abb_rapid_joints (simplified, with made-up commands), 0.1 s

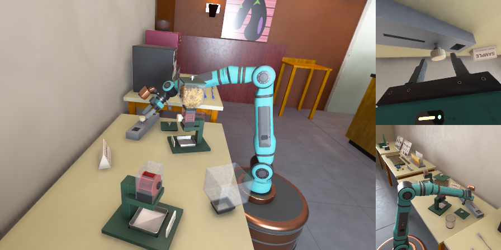R joints 20 8 103 45 42 -70, 824 -162 104, 65 27 -71, -38 92 0, 59. Camera 706 1036 600, -11 -90 -42, -99 9 9
MoveAbsJ [19.7,7.8,103.3,45.3,41.9,-69.9], v10, fine, tool0;
g_MoveTo 58.5;

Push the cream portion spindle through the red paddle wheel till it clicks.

MoveAbsJ [18.7,9.4,103.2,46.2,40.1,-70.5], v150, fine, tool0;
